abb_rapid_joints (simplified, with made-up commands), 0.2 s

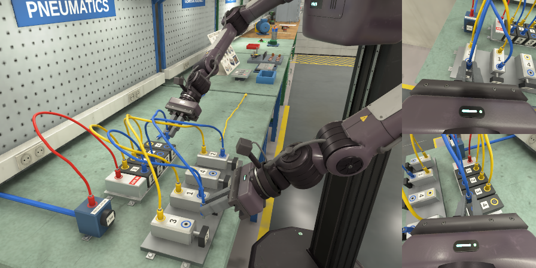R joints 47 43 -87 87 -4 -11 -118, 579 -67 108, 60 55 -59, 67 -74 0, 12. L joints 52 69 -101 91 11 -2 -105, 551 314 109, 74 -35 -58, -42 -91 0, 12. Torso joints 925. Base. Camera 676 777 510, -21 -88 -43, -97 23 0
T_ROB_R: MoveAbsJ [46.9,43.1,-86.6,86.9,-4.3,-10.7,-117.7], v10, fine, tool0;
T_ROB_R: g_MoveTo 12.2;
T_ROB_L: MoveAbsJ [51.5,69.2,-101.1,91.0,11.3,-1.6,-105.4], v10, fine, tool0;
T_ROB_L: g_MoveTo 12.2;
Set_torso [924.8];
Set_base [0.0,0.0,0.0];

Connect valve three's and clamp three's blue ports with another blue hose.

T_ROB_R: MoveAbsJ [47.7,38.4,-86.3,81.5,-5.1,-10.1,-117.5], v150, fine, tool0;
T_ROB_R: g_MoveTo 0.4;
T_ROB_L: MoveAbsJ [51.9,65.1,-100.2,87.1,10.0,-1.9,-104.6], v150, fine, tool0;
T_ROB_L: g_MoveTo 0.0;
Set_base [0.0,-0.2,0.0];
